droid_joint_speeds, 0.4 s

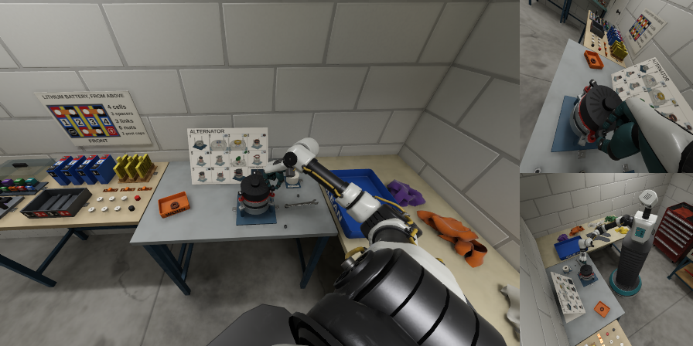R joints 8 55 102 68 -71 -19, 459 -426 183, -1 -1 -100, 88 48 -2, 7, tips 15 31 125, 15 63 126, 7 43 68, -10 40 61, -22 41 54. Torso joints 443. Base. Head -37 41. Camera 58 -57 733, 60 -45 -66, -60 -80 0

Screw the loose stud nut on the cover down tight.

[0.72, -0.36, -0.75, 0.34, -1.06, -1.65, 1.00, 0.000, 0.014, 0.001, 0.004, -0.013, 0.000, -0.002, 0.003, 0.012, 0.000, 0.001, 0.011, 0.002, -0.005, 0.013, 0.000, 0.000, 0.000, 0.000, 0.00, 0.00]
